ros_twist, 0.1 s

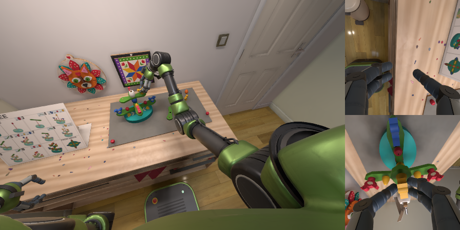R 711 22 229, -18 55 -82, -97 -22 7, 17, tips 0 -17 146, 12 17 147, -12 18 147. L 294 530 121, 26 -1 -97, 97 -3 26, 39, tips 0 29 146, 12 -27 146, -12 -27 146. Base. Camera 106 -18 718, 58 -16 -80, -26 -97 0

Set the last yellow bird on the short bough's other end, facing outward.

right_twist: {linear: {x: 0.007, y: -0.012, z: 0.091}, angular: {x: 0.00, y: 0.00, z: 0.00}}
right_gripper: {position: 0.029}
right_thumb: {thumb_x: 0.000, thumb_y: 0.000, thumb_z: 0.000}
right_index: {index_x: 0.000, index_y: 0.000, index_z: 0.000}
right_middle: {middle_x: 0.000, middle_y: -0.009, middle_z: 0.000}
left_twist: {linear: {x: 0.000, y: 0.000, z: 0.000}, angular: {x: 0.00, y: 0.00, z: 0.00}}
left_gripper: {position: 0.039}
left_thumb: {thumb_x: 0.000, thumb_y: 0.000, thumb_z: 0.000}
left_index: {index_x: 0.000, index_y: 0.000, index_z: 0.000}
left_middle: {middle_x: 0.000, middle_y: 0.000, middle_z: 0.000}
cmd_vel: {linear: {x: 0.000, y: 0.000}, angular: {z: 0.00}}
